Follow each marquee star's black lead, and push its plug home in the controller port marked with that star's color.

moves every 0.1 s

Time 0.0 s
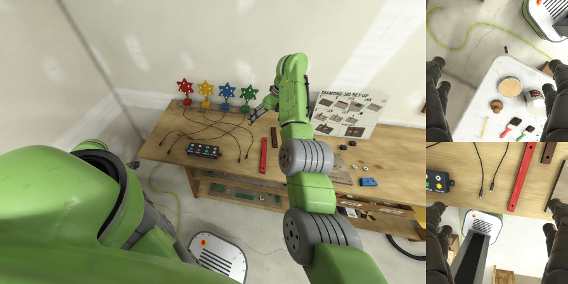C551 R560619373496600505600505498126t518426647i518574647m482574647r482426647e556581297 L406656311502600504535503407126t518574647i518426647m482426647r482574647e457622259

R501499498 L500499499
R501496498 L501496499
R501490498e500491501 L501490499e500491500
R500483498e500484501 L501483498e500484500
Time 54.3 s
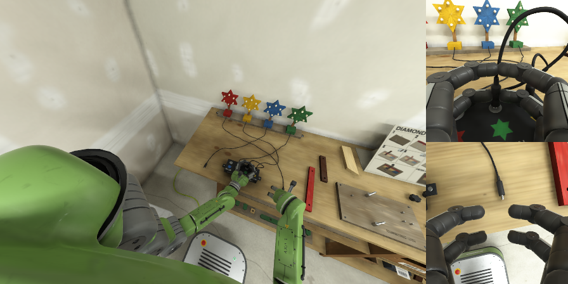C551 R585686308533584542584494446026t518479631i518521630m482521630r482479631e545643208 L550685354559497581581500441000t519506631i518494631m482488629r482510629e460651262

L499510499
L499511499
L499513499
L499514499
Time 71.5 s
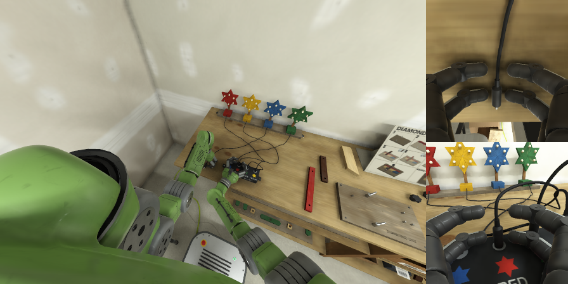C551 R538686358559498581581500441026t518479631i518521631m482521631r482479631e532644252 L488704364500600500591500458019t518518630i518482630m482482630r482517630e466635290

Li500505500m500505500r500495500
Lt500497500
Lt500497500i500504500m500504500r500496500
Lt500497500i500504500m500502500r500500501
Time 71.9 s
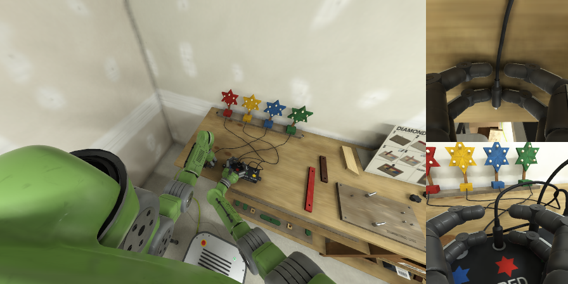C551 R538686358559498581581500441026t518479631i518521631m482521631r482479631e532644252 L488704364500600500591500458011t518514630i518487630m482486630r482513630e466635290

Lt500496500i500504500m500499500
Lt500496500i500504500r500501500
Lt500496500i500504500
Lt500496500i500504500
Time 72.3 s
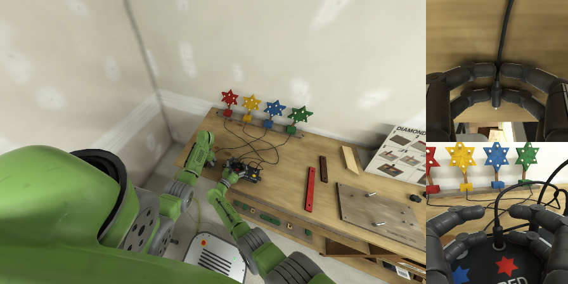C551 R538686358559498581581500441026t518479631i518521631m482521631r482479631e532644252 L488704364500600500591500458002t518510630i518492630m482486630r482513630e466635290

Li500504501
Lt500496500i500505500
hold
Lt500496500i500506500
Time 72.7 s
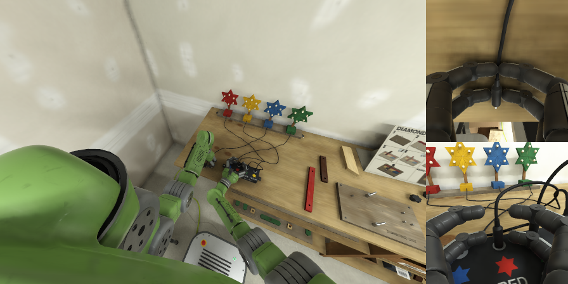C551 R538686358559498581581500441026t518479631i518521631m482521631r482479631e532644252 L488704364500600500591500458000t519508631i518493631m482486630r482514630e466635290

Lt500494495i500511493m500510495r500490495
Lt500487490i500520485m500519488r500480488
R500499498 L500501498500499500500t500482484i500527476m500526481r500474481
R497498491 L500498499502497500500t500482486i500526478m500524483r500476483
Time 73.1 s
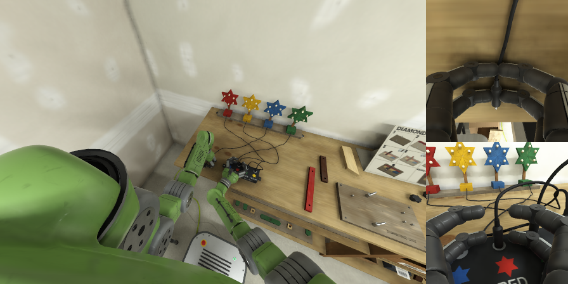C551 R538686358559498581581500441026t518479631i518521631m482521631r482479631e532644251 L488704364500600500591500459000t519507630i518494630m482488629r482510629e466635290

R494497483 L500494498503495499500t500483487
R496493474497500501500 L501489498505493499500m500524484
R503488469493500503500 L501486497507491499500
R517484467489499504500 L503484497509489498500
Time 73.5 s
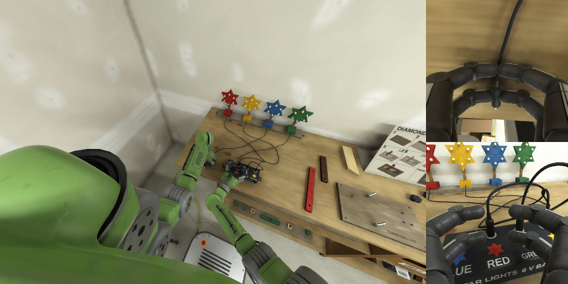C551 R537684348559503581581498441026t518479631i518521631m482521631r482479631e538648238 L488701364501600507595501468000t519507630i518494630m482489629r482510629e465636285

R529481469487499505500 L504482497511487498500
R537480472485499506500 L505482498513486498500
R540480475484499506500 L506482498514486497500
R541484477484499505500 L509482497515487497500
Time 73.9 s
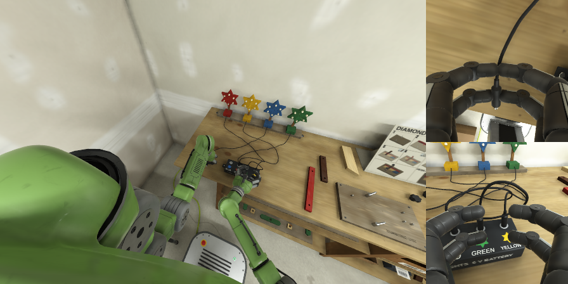C551 R551677337556527579583492444026t518479631i518521631m482521631r482479631e550649219 L489693364502597525599501488000t519507630i518494630m482489629r482510629e463639276

R540488478484499505500 L510482497516488497500
R539492479484499506500 L512483497516490498500
R538494480483499506500 L514484497517491498500
R538497480483499506500 L516486497519493498500
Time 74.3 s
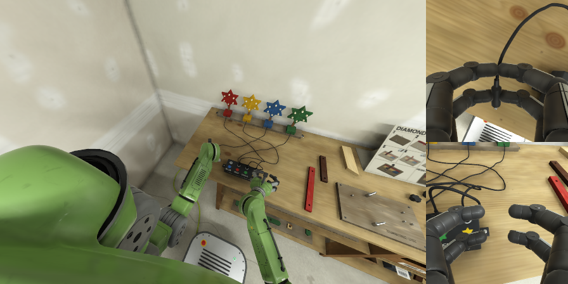C551 R568674328551549571585487449026t518479631i518521631m482521631r482479631e551645208 L495686364499588547600499504000t519507630i518494630m482489629r482510629e461641266

R537499480483499506500 L518488496519494499500
R534501481484500505500 L520489496519496500500
R530501484485499505500 L521490497520498500500
R526502486487499505500 L522493497520500500500t500483487
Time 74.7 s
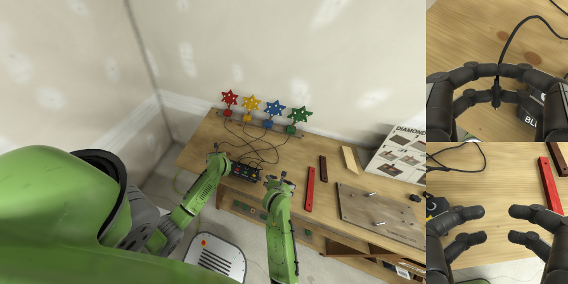C551 R581674321546567559586483453026t518479631i518521631m482521631r482479631e547643208 L502681364496574567600497509000t519507630i518494630m482489629r482510629e457643260

R522502488489500504500 L523494497520501501500
R518502491491500502500 L523495496520503501500
R513502493493500502500 L522495496520504500500i500527478
R507501495 L521496497519506500500
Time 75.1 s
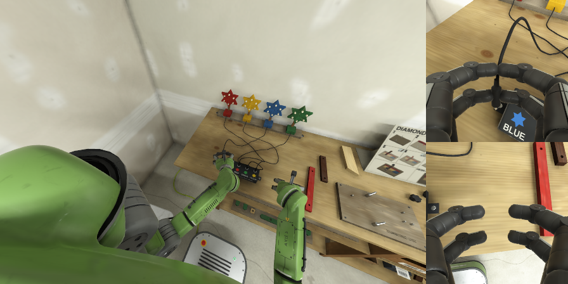C551 R591676316540578548588481457026t518479631i518521631m482521631r482479631e546642213 L513678363497548588600496505000t519507630i518494631m482489629r482510629e456645258

L520497498519508500500
L517499498518510499500
L515500497516512499500r500476483
L512501498515513498500
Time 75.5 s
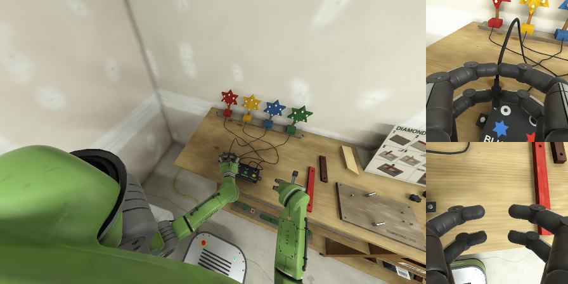C551 R591676315540578547588481457026t518479631i518521631m482521631r482479631e546642213 L521676363510524596599496490000t519507630i518494631m482489629r482510629e454647257

L510502499514515498500t500482486
L508503499512516498500
L506503499511517498500
L503503499509517498500
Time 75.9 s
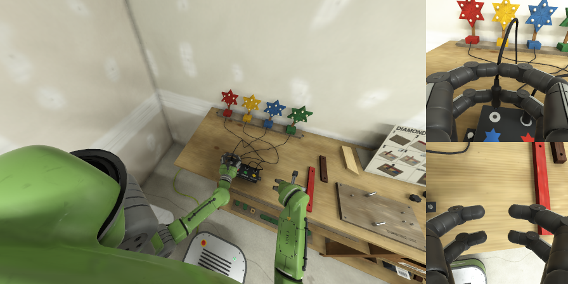C551 R591676315540578547588481457026t518479631i518521631m482521631r482479631e546642213 L526677362530508595596497471000t519507631i518494631m482489629r482510629e451649254

L501504499506516499500
L500504500505514499500
L500503500504511499500
L500503499503510499500
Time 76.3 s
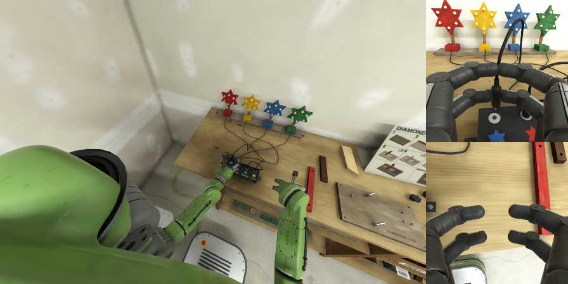C551 R591676315540578547588481457026t518479631i518521631m482521631r482479631e546642213 L527679362549500587587499451000t519507631i518494631m482489629r482510629e451650252

L500502499502509499500
L500502499501507500500
hold
hold
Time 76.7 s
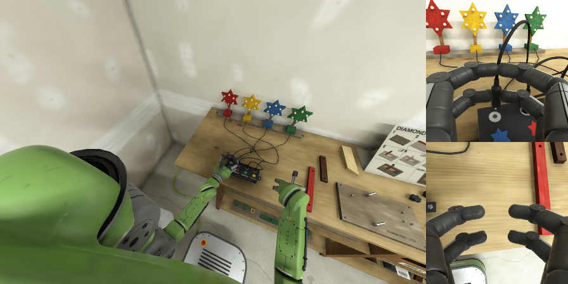C551 R591676315540578547588481457026t518479631i518521631m482521631r482479631e546642213 L527680362559497581581500441000t519507631i518494631m482489629r482510629e452651252

L500499499
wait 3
R499499500
hold
hold
